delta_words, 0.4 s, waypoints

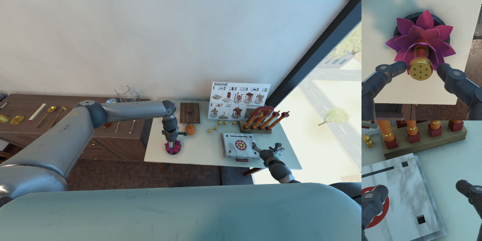R 516 725 294, 25 57 78, 95 -1 -31, 83, tips 0 -51 145, 23 102 129, 0 50 147, -23 102 129. L -55 728 329, 0 100 1, -11 1 -99, 36, tips 0 28 145, 23 -103 129, 0 -26 147, -23 -103 129. Base. Camera 838, 0 83 56, 100 0 0

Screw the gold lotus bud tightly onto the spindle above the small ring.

R right 0 tipaway 0 open 1t500500500i500500500m500500500r500500500 L right 1 up 1 ccw 2 close 4t500497500i500500500m500504500r500500500 B500500500
